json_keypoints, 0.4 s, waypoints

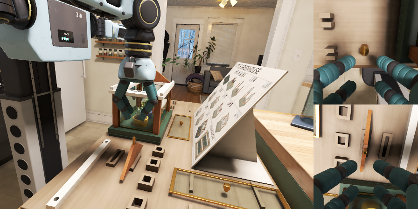R 463 -225 148, -1 0 -100, -99 -15 0, 19, tips 19 -18 131, 19 17 131, -19 18 131, -19 -17 131. L 335 184 74, 0 0 -100, -1 -100 0, 25, tips 19 20 131, 19 -20 131, -19 -20 131, -19 20 131. Base. Camera 591 -596 295, -19 93 -30, 97 22 7
{"right": {"points": [463.8, -225.5, 268.2, 482.2, -222.0, 148.1, 444.1, -227.9, 148.3], "thumb": [18.7, -17.7, 131.0], "index": [18.6, 17.0, 131.4], "middle": [-18.6, 17.8, 131.0], "ring": [-18.6, -17.3, 130.9]}, "left": {"points": [334.4, 183.7, 193.8, 334.4, 161.4, 73.8, 334.8, 206.0, 73.8], "thumb": [18.7, 20.4, 131.1], "index": [18.6, -20.4, 131.0], "middle": [-18.6, -20.2, 131.1], "ring": [-18.6, 20.3, 131.1]}, "base": [0.0, 0.0, 0.000]}

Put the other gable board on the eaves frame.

{"right": {"points": [464.8, -246.2, 231.8, 484.3, -245.8, 111.8, 446.1, -245.8, 111.7], "index": [18.6, 17.3, 131.4], "ring": [-18.6, -16.5, 130.8]}, "left": {"points": [334.5, 183.7, 193.9, 334.4, 161.3, 73.9, 334.8, 205.9, 73.9], "thumb": [18.7, 20.4, 130.8], "index": [18.6, -20.5, 130.8], "middle": [-18.6, -20.4, 130.9], "ring": [-18.6, 20.6, 130.8]}, "base": [0.1, 0.1, 0.000]}
